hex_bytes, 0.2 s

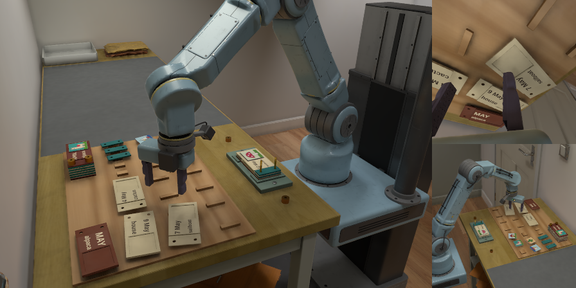R -75 400 603, 0 100 0, 91 0 -40, 65. Camera 1247, 0 45 89, 100 1 0

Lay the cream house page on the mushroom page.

6CE73988D8157FC3BB1A5
